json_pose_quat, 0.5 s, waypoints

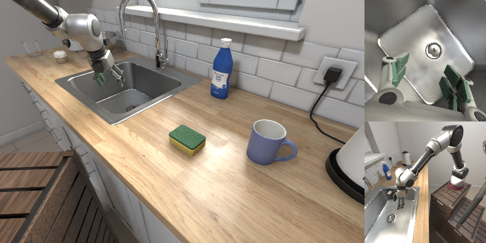R 434 580 944, 5 34 -94, 99 -16 0, 80. Camera 708 -200 1297, 4 80 -60, 100 -5 0
{"arm": {"position": [0.434, 0.580, 0.944], "rotation": [0.115, -0.749, -0.639, -0.134], "gripper": 0.080}}

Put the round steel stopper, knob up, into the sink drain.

{"arm": {"position": [0.430, 0.575, 0.952], "rotation": [0.113, -0.749, -0.640, -0.132]}}
